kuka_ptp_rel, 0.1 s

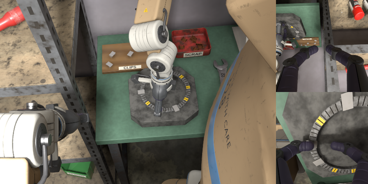R joints 77 35 -120 120 -61 -28 -97, 245 -245 41, 1 0 -100, -3 -100 0, 29, tips 0 -22 127, 0 23 131. L joints 92 14 -83 93 -63 -1 5, 420 -31 289, 15 -54 -83, 97 26 0, 14, tips 0 15 146, 0 -15 147. Torso joints 644. Base. Camera 168 264 896, 15 -53 -83, -98 -19 -6

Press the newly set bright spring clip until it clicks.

R: GRIP(32.3)
R: SET_thumb({thumb_x 0.0, thumb_y -0.8, thumb_z 1.1})
L: GRIP(14.2)
